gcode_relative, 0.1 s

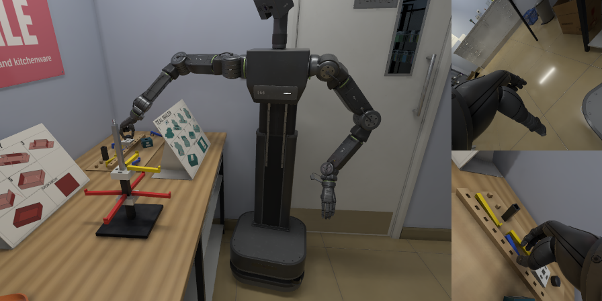R 197 -748 896, -6 -5 -100, 41 -91 2, 18, tips 13 24 105, 20 55 106, 5 54 106, -8 34 56, -18 33 50. L 170 268 588, 0 0 -100, -100 0 0, 81, tips 13 10 103, 18 -89 104, 3 -90 105, -11 -90 102, -24 -88 86. Base. Camera 1353 111 1386, -88 -25 -39, -26 96 -2

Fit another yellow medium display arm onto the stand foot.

T1 G91 G1 X-8.4 Y-10.6 Z3.2 A-0.7 B0.0 C1.2 S18.9
